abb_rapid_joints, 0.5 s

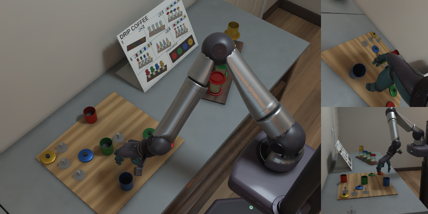R joints -2 54 49 111 -113 45 109, 466 305 970, 0 0 -100, 96 27 0, 65, tips 15 7 125, 24 87 126, 7 87 126, -10 40 66, -21 39 60. Torso joints 804. Base. Camera -35 720 2180, 39 -46 -80, -76 -65 0
MoveAbsJ [-1.9,54.2,49.3,110.8,-112.7,45.4,109.3], vmax, fine, tool0;
g_MoveTo 65.2;
Set_thumb [15.2,6.5,124.7];
Set_index [24.1,86.7,125.8];
Set_middle [6.6,86.7,125.7];
Set_ring [-10.2,40.0,65.9];
Set_little [-21.1,38.7,59.8];
Set_torso [803.9];
Set_base [0.0,0.0,0.0];

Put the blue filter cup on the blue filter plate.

MoveAbsJ [-7.5,58.8,49.1,106.1,-113.2,47.7,108.7], vmax, fine, tool0;
g_MoveTo 65.5;
Set_thumb [15.3,6.1,124.7];
Set_middle [6.4,87.4,125.8];
Set_ring [-10.2,39.5,65.0];
Set_little [-20.8,38.6,59.9];
Set_base [-0.1,-0.1,0.0];
